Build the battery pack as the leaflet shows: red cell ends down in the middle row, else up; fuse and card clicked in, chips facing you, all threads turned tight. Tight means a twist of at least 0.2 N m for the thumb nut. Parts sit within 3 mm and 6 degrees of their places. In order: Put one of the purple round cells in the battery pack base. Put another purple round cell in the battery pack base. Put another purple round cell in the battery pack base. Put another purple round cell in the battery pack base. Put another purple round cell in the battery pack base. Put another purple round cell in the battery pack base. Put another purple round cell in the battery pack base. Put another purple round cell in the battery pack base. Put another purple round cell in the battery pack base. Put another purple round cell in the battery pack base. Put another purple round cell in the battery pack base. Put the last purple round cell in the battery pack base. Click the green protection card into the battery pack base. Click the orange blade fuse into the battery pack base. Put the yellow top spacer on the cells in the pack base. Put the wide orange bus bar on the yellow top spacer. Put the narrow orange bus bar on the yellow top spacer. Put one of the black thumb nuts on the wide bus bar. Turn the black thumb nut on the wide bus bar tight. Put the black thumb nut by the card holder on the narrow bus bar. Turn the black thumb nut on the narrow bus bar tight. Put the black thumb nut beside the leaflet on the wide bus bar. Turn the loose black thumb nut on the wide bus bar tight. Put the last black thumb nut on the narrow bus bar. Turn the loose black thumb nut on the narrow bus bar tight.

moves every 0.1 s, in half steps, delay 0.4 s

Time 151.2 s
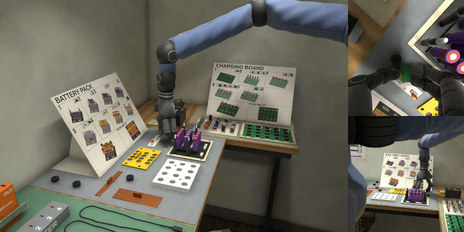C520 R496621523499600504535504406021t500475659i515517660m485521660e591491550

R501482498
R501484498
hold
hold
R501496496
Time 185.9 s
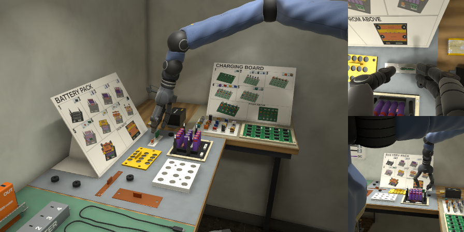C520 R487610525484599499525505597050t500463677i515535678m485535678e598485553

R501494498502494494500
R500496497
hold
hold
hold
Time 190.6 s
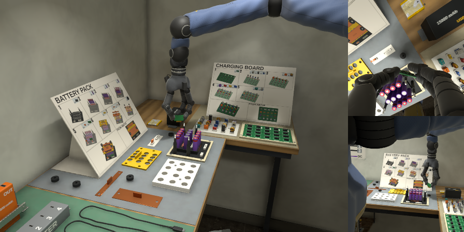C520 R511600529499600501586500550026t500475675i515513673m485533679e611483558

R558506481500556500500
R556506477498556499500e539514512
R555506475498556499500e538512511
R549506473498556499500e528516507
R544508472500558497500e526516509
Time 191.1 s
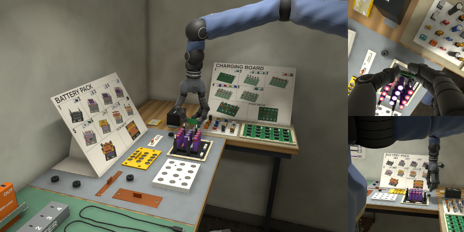C520 R527603526499600500600501500026t500475675i515513673m485533679e624488563

R537506471500560497500e515512504
R530506470500562497500e512510505
R521506468498562499500e500510500
R513508466498562499500e493506499
R505508465497562497500e480488493
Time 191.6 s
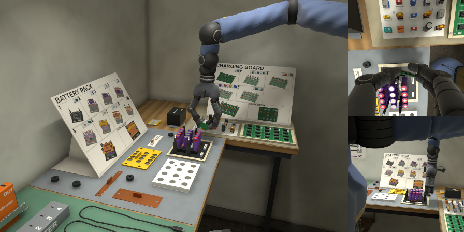C520 R539605519500600500586500449026t500475675i515513673m485533679e631490565

R498508465498562496500e472484493
R493506465497562497500e478496495
R493506465497560497500e480506496
R494508469497556497500e486508498
R493512474498548499500
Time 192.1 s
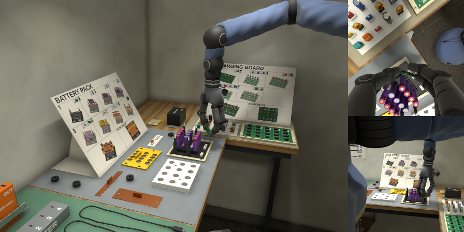C520 R542608511502600499543498410026t500475675i515513673m485533679e628489564

R495516481498534499500
R497514487499518502500
R499510494t500515495m500474491
hold
R501498498500500500500
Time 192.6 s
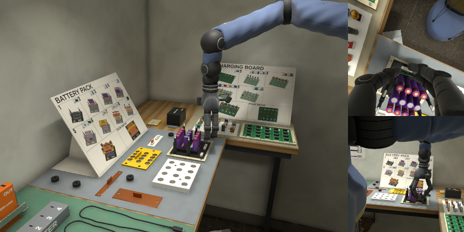C520 R540611504503600496498496400026t500475675i515513673m485533679e622490562

R503496497
hold
hold
hold
R503504500498502499500
R503510500498504499500
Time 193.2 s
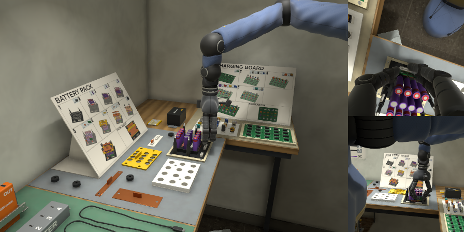C520 R540613504502600496495496400026t500474676i515513673m485532678e622491563

R503512500498504499500
R501512498
R501512498
R500510497
R500512497
R501514498
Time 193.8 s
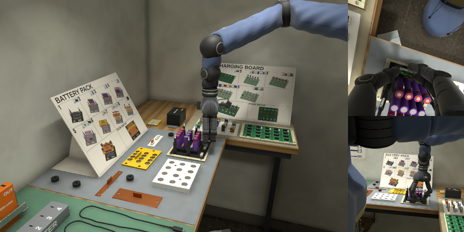C520 R540615504503600495493495400026t500474676i515513673m485532678e622493563

R501512498
hold
hold
hold
R501506498
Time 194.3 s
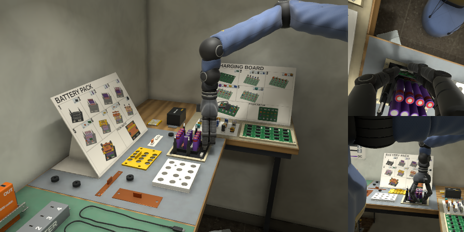C520 R540618504503600495493495400026t500474676i515513673m485532678e622494563

R500506497
R500506497
hold
hold
hold
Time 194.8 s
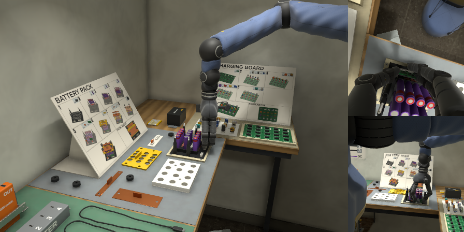C520 R539618504503600494493495400026t500474676i515513673m485532678e622494563

hold
hold
R501498498500500500500
hold
hold
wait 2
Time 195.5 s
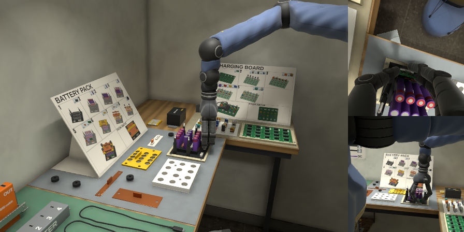C520 R539618504503600494493495400026t500474676i515513673m485532678e622494563

R501496498
hold
hold
hold
hold
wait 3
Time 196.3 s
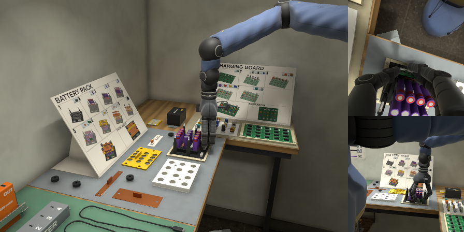C520 R539617504503600494493495400026t500474676i515513673m485532678e622494563

Rt500514496m500477493
R503502497t500506498m500489497
R503506497t500499500m500500501
R503508497t500498500i500502500m500502500
Rt500497500i500504500m500503500
Rt500497500i500505501m500503500
Rt500493500i500514503m500506500
Ri500515503m500504500
Ri500514503m500501500
Ri500509502m500496500
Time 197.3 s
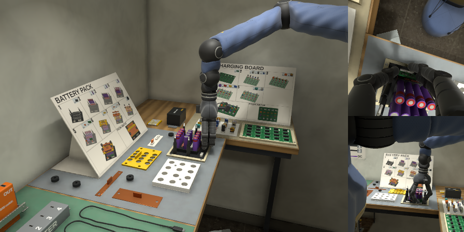C520 R539619504503600494493495400032t500471676i515515673m485535678e622495563

hold
Rt500499501i500503501
hold
R500486497
R500468497
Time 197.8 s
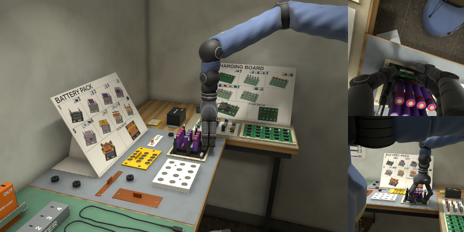C520 R539619504503600494493495400048t500464676i515533677m485537678e622495563

R497440497500494500500
R494416498501488498500e507462498
R483410499503476500500e489444488
R470422498503462500500e476432482
R460446501501450498500e464446480
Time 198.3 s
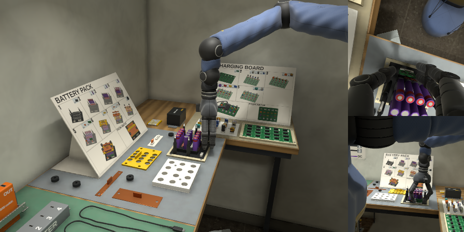C520 R539615504503600494493495400049t500463677i515534678m485535678e623492563

R456474503501444498500e460468482
R455494504502440501500
R453500503503440503500
R455502501502440501500
R453504500502440501500e456490481
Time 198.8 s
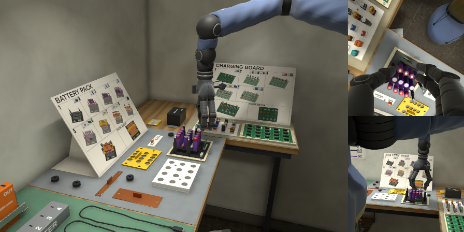C520 R532597505504600496526495403049t500463677i515534678m485535678e617478559

R455506501502440504500e459492481
R455504501502438504500e463492482
R456504503500440503500e464496483
R453504503500440503500e463496482
R453504503500440503500e466504485
